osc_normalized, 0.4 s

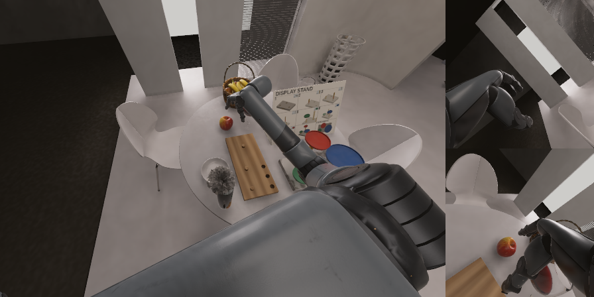R 615 -322 935, 3 -2 -100, 98 19 3, 96, tips 17 -17 120, 29 102 125, 6 113 120, -18 109 120. L 614 362 1238, 61 -8 -79, -77 19 -61, 60, tips 17 -9 124, 27 -85 125, 6 -85 125, -16 -85 121. Base. Head -24 55. Camera 116 -30 1449, 52 -23 -82, -41 -91 0

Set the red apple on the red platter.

[0.404, -0.005, -0.269, 0.044, 0.023, -0.449, -1.00, 0.001, 0.015, 0.005, -0.004, -0.003, 0.005, 0.000, -0.007, 0.005, 0.000, 0.000, 0.000, 0.000, 0.000, 0.000, 0.000, 0.000, 0.000, -0.26, 0.000, 0.000, 0.000, 0.000, 0.000, 0.000, 0.000, 0.000, 0.000, 0.000, 0.000, 0.000, 0.000, 0.000, 0.000, 0.000, 0.000]
